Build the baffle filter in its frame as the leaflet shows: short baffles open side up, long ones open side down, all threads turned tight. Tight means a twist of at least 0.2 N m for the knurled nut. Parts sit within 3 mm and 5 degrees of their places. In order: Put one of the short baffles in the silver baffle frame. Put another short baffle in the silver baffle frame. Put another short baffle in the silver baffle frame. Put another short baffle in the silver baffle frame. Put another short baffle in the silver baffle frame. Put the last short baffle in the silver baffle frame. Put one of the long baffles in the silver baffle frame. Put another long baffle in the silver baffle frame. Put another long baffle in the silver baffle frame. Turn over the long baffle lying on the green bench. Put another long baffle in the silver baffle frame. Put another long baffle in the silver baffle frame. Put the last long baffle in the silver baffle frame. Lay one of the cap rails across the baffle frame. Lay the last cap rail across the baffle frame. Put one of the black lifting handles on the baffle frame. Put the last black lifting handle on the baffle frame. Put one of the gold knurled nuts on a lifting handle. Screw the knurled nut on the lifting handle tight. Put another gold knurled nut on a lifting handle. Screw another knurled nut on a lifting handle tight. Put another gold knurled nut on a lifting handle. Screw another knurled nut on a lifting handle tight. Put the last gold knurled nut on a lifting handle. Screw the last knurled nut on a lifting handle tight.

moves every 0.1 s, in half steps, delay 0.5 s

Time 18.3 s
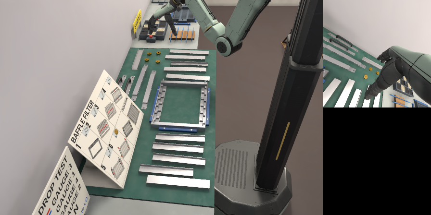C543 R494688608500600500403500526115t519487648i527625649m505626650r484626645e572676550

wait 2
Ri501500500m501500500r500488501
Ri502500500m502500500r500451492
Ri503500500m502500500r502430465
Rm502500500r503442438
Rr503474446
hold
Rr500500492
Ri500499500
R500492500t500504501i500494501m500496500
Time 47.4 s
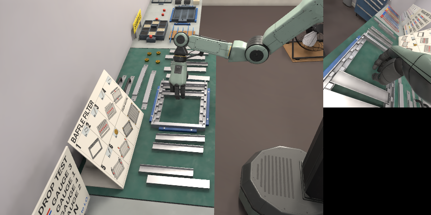C543 R515729523500600508477508403013t519541648i531572650m508574649r487549574e599672525

R488500386494496501500
R487500387494496501500
R488498389494496501500
R488498393494496501500
R490500407
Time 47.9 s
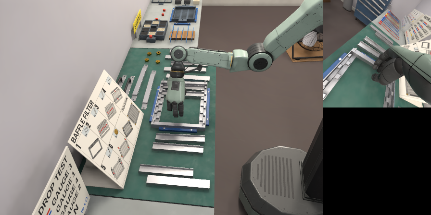C543 R511729491500600506480506402014t519539649i531573650m509573650r487548579e597673511

R493504424496498502500
R493510448
R495514469
R499510487
hold
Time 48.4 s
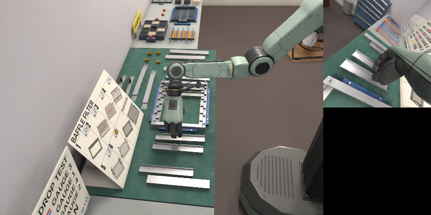C543 R507729459500600502484502401014t519539649i531573650m509573650r487548580e592669499

R499500502
hold
hold
hold
R499514502498500499500
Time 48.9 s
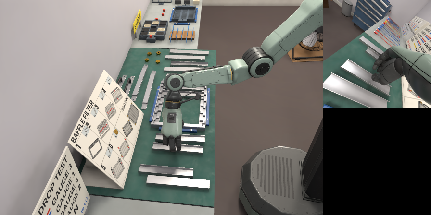C543 R506731446500600501485501401014t519540649i531573650m509573650r487548580e590665493

R499530502
R499534502
R500530500
R500518500
hold
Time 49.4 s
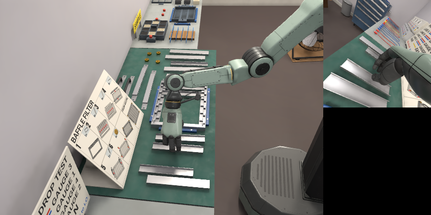C543 R506732446500600500485500401014t519540649i531573650m509573650r487548580e590666493

hold
Rt500502500i500498500m500498500
Rt500506500i500495500m500494500
Ri500495500
Rt500506500i500495500m500494500
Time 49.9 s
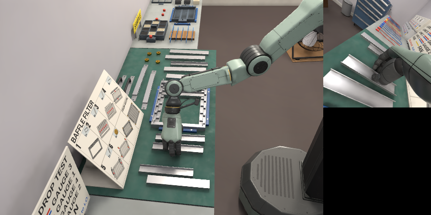C543 R506739446500600500485500401014t519540649i531573650m509573650r487548580e588663493

Rt500505500i500494500m500499500
Rt500505500i500496500
Rt501502499i499499499m499497499
Rt501506497i499497498m499495498r500500497
Rt501509496i499495497m499494497r500500496
